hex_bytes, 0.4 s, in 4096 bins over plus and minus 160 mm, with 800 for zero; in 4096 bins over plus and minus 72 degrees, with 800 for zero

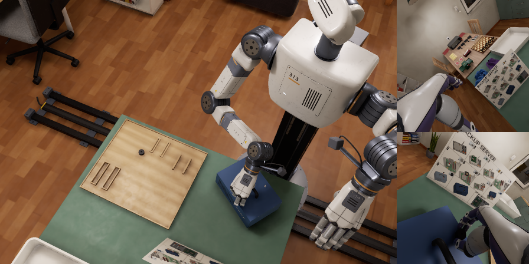R 207 1373 525, -3 100 -5, -50 -6 -86, 22, tips 17 29 124, 24 65 125, 6 67 126, -10 41 58, -22 40 53. L 337 884 285, 0 100 0, 62 0 79, 96, tips 15 12 123, 21 -106 124, 4 -106 125, -13 -107 122, -28 -104 102. Base. Camera 1487, 2 86 51, 100 -3 0

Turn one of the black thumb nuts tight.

7EB7FD80280A8452ADB557F17E37FC80080F7FD7FF8057FD8027EB8247FA7FB822800800800800800800000800800800800800800800800800800800800800800800800800800
